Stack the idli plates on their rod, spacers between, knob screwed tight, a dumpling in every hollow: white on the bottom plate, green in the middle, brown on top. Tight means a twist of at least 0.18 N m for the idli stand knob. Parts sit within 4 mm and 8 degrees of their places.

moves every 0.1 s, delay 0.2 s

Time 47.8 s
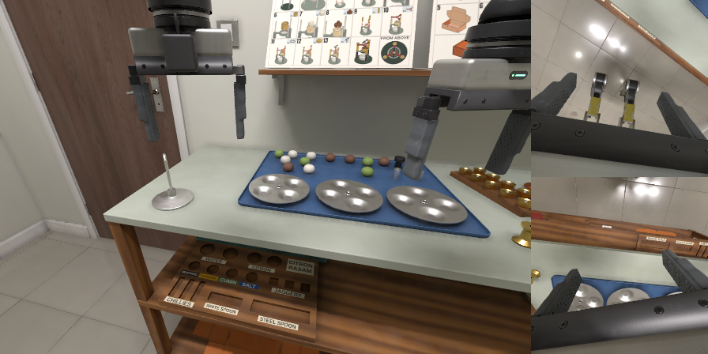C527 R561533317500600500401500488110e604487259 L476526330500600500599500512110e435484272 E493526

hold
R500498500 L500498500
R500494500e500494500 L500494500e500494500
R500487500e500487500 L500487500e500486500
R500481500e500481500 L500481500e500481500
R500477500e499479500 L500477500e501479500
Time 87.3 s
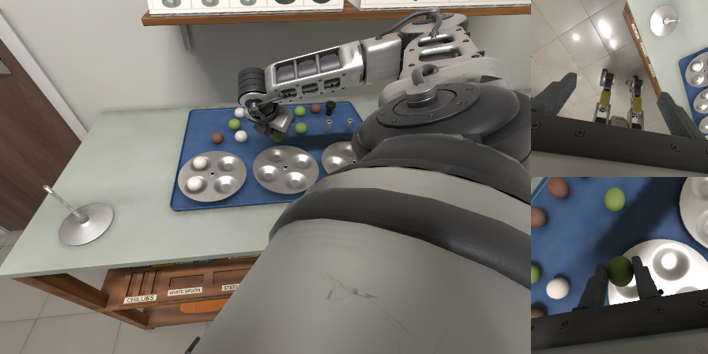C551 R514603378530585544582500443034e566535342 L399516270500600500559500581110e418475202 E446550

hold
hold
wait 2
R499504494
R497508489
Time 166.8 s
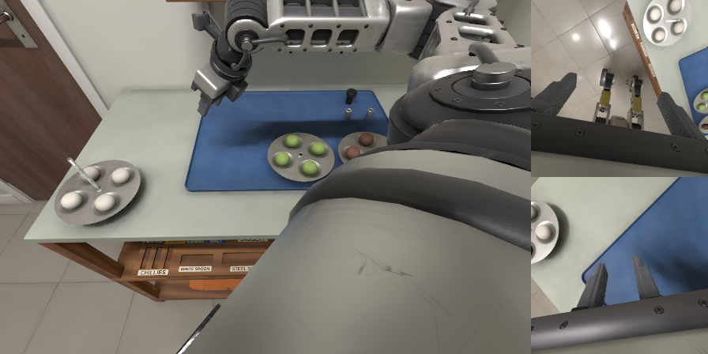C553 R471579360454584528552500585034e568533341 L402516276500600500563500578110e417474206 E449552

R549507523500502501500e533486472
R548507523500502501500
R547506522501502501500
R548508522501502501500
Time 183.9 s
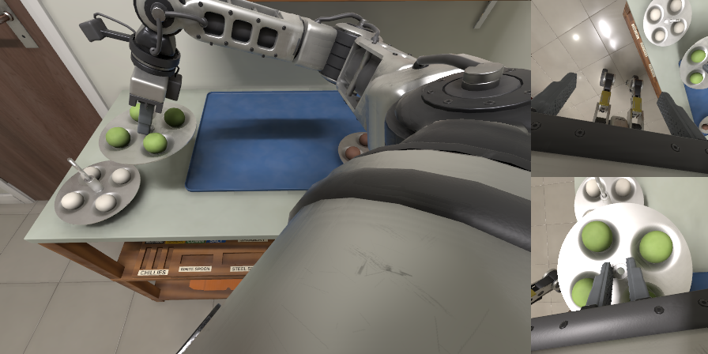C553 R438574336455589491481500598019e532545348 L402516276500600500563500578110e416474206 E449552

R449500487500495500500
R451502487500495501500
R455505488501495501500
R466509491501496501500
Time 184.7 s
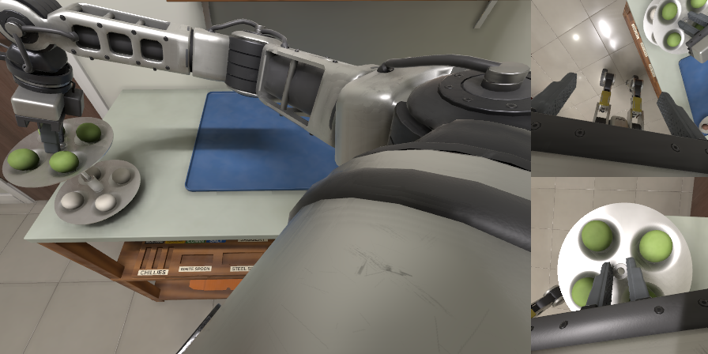C553 R401578326456589486469500595019e495545337 L402516276500600500563500578110e416474206 E449552

R501500500500499500500
R501499500
hold
R500500500
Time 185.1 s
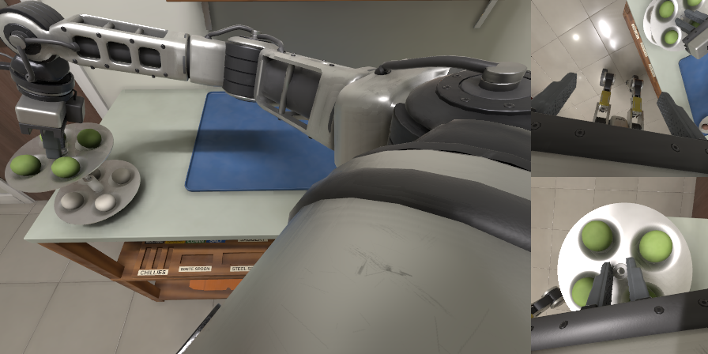C553 R400580326456589485468500595019e495546337 L402516276500600500563500578110e416474206 E449552

R500504500500501501500
R501508499500502501500
R501508499500502501500
R500506500
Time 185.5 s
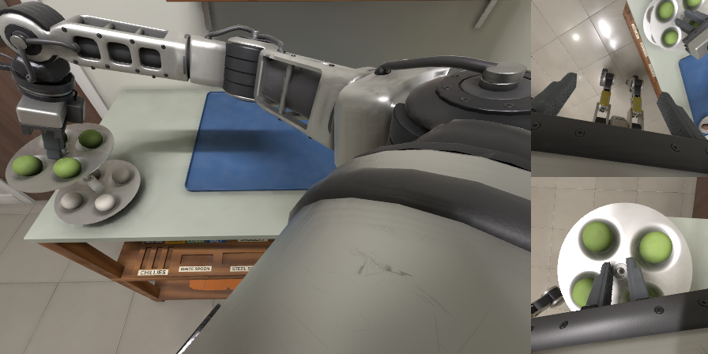C553 R400581326456588485468500595019e495546337 L402516276500600500563500578110e416474206 E449552

R500505500
R500505500
R500509500
R500511500
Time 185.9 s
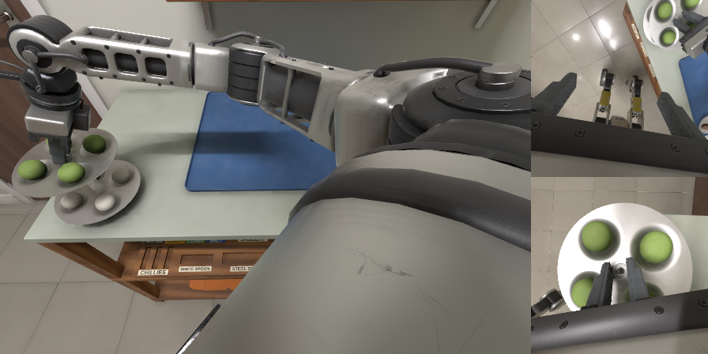C553 R400584326455588486470500595019e496548337 L402516276500600500563500578110e416474206 E449552

R500517500
R500522500
R500527500
R500524500
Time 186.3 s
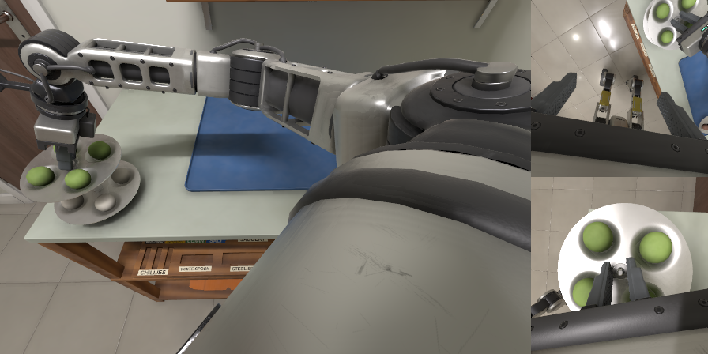C553 R400589326455588486470500595019e496550337 L402516276500600500563500578110e416474206 E449552

R500516500
R500508500
R500503500
R500502500500500500512
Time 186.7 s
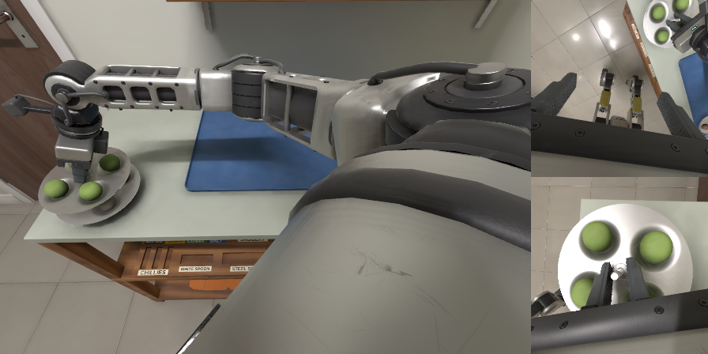C553 R400600326455588486470500595019e497555335 L402516276500600500563500578110e416474206 E449552

hold
hold
R501502499
hold
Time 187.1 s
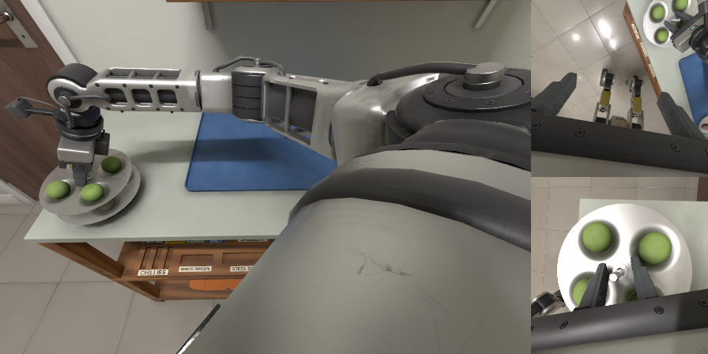C552 R400600326454588486470500595031e497555335 L402516276500600500563500578110e416474206 E449552

hold
hold
hold
R501490500
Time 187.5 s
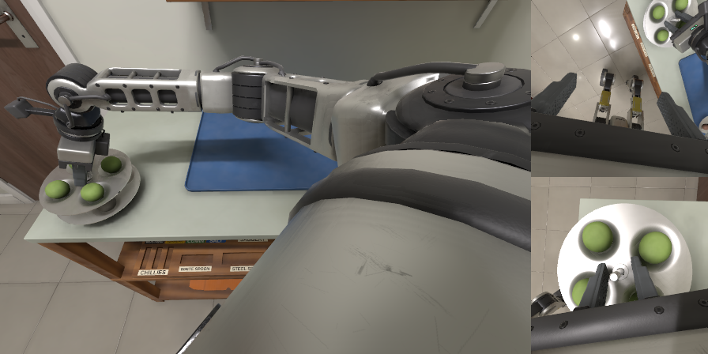C553 R400600326454588486470499595031e497555335 L402516276500600500563500578110e416474206 E449552

R502477500
R506463503
R514460506500501500500
R528468513500506500500
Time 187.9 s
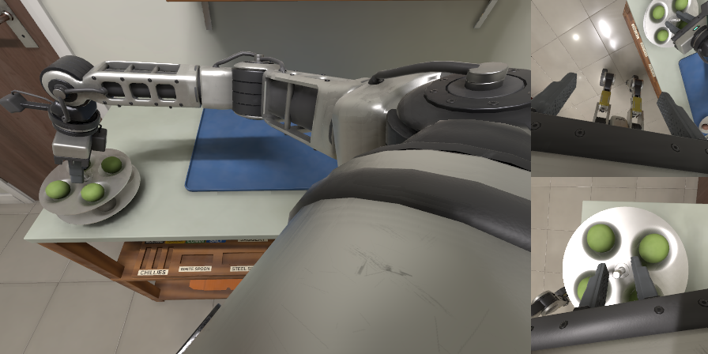C553 R400595326455588486470500595031e497553336 L402516276500600500563500578110e416474206 E449552

R541482519500513499500
R547491522499517499500
R548495522499518500500
R550498523500519499500
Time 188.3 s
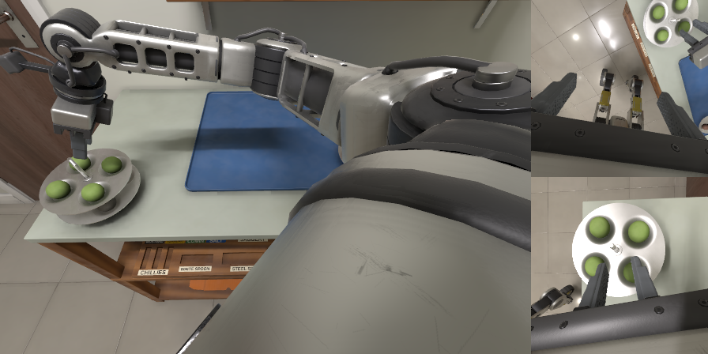C553 R411582331454588491479499598031e507548343 L402516276500600500563500578110e416474206 E449552

R551499523500519499500
R551501523500519499500
R550502523500519499500
R550502523499519499500
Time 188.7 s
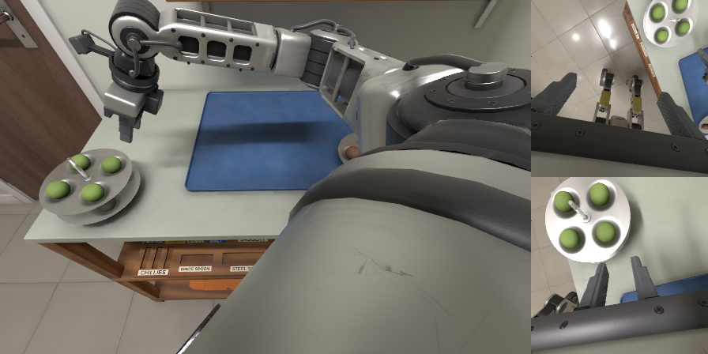C553 R433581341453588504507500600031e529547348 L402516276500600500563500578110e416474206 E449552

R551502523499519499503
R552502523500519499500
R552503523500519499500
R551503523500519500500
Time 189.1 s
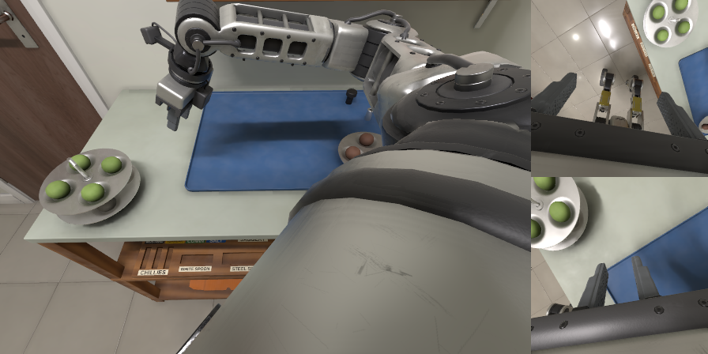C553 R455581351457589516535500594034e550543347 L402516276500600500563500578110e416474206 E449552

R551504523500519500500
R551504522500519499500
R551504522499519499500
R551505522499519499500
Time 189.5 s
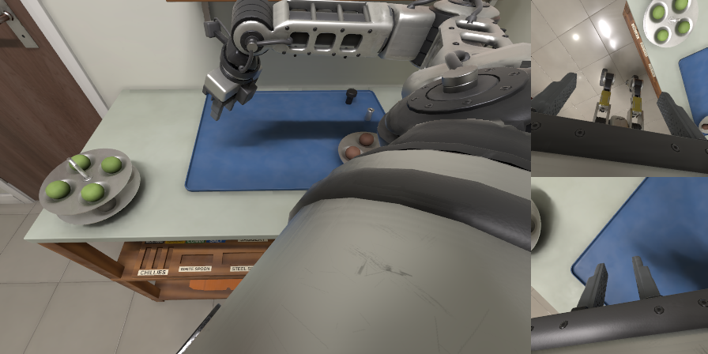C553 R477583361463589528561500580034e570534340 L402516276500600500563500578110e416474206 E449552

R551505522500519499500
R550505521500519500500
R550505521500519500500
R550505521500519500500e515485481
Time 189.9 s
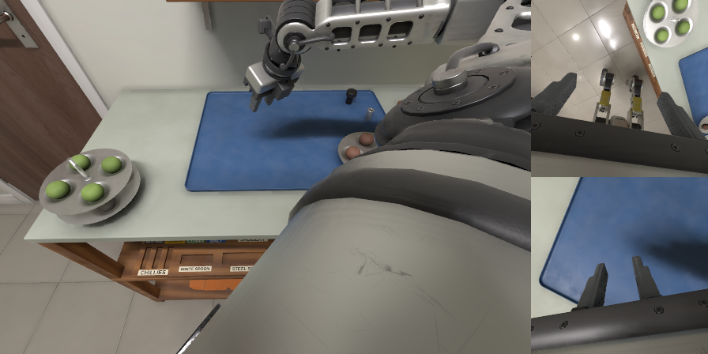C553 R499584371473589536581500559034e583523331 L402516276500600500563500578110e416474206 E449552

R550506521499519499500
R549506521499519499500
R548506519500519500500
R548506519500519500500
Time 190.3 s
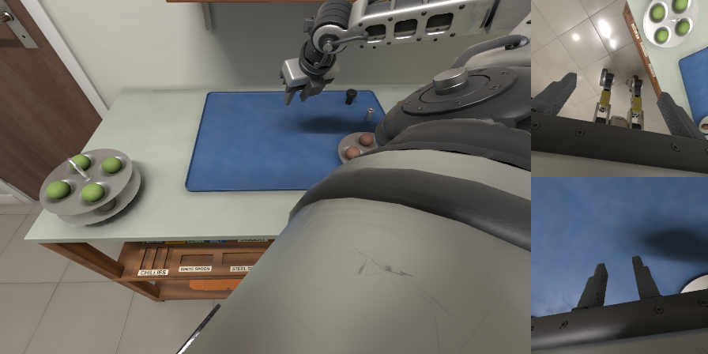C552 R521587380485589542594500534034e589516323 L402516276500600500563500578110e416474206 E449552

R547507519500519499500
R546508518500519499500
R545508517500519500500
R544508517500519500500
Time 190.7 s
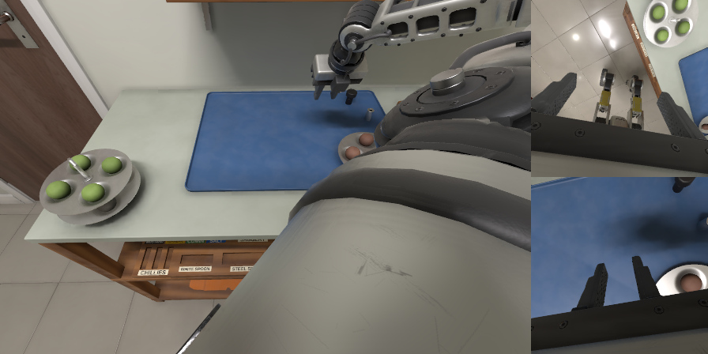C552 R542590388497590544600500506034e592512318 L402516276500600500563500578110e416474206 E449552

R543509517500519500500
R541510515499519500500e499507504
R539511514499519500500
R536513514500519500500
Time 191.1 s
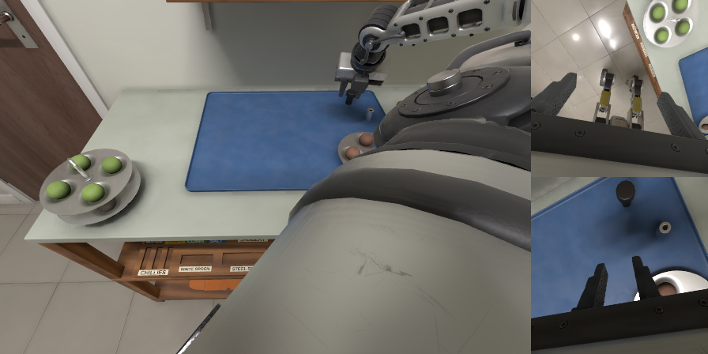C552 R561594396510590543597500477034e592512318 L402516276500600500563500578110e416474206 E449552

R534515512500518499500
R529516510500518500500
R523517508500517500500
R515516505500514500500
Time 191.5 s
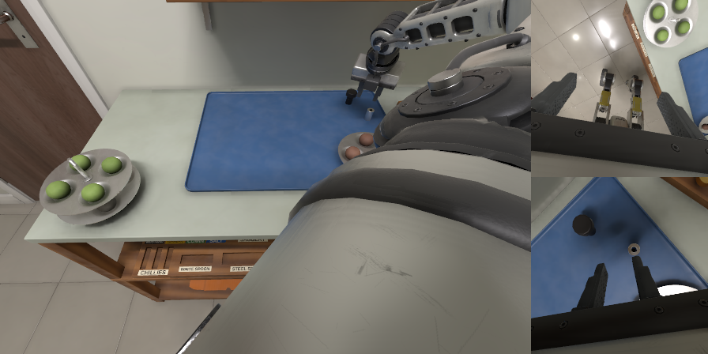C553 R577599402521590537587500451034e590516322 L402516276500600500563500578110e416474206 E449552

R508514501500510500500
R503508500
R500502500500501499500
hold
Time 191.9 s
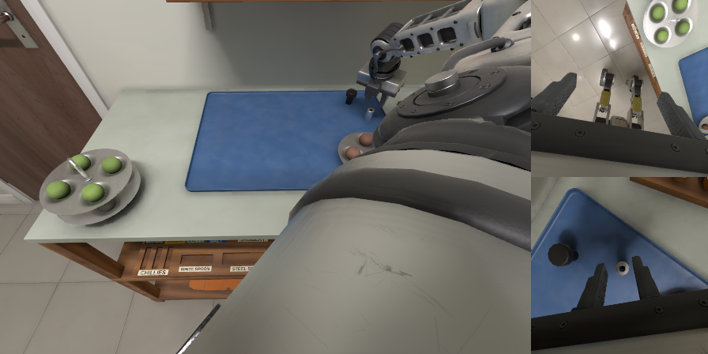C553 R585606404528591532575500433034e587520326 L402516276500600500563500578110e416474206 E449552

R499500500500500500500
R500502501
R500509501
R500517500500500501500
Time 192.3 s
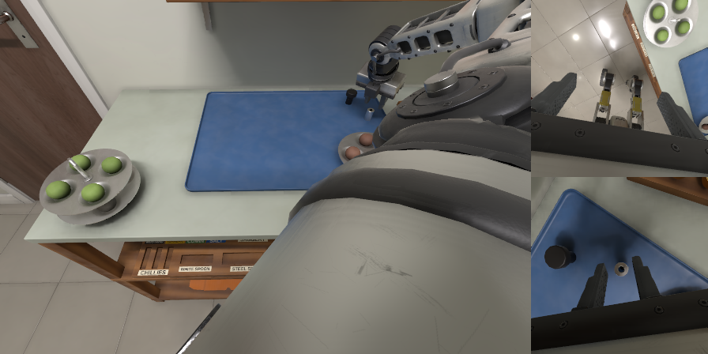C553 R585607404529590532574500433034e586521327 L402516276500600500563500578110e416474206 E449552

R500520500
R500517500
R500511500
R500506500
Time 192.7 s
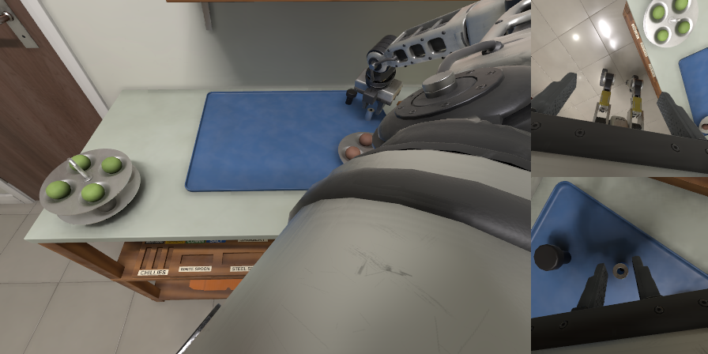C553 R585613404528591532574501433034e585523329 L402516276500600500563500578110e416474206 E449552

R500503500
hold
hold
R500500500499500500465
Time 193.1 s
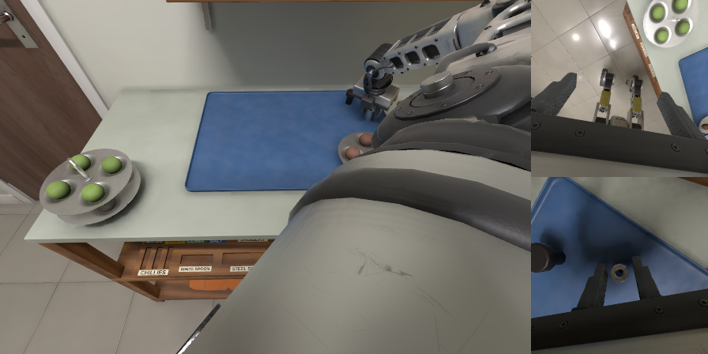C553 R585616404528591532574501433034e584524330 L402516276500600500563500578110e416474206 E449552

hold
hold
hold
hold
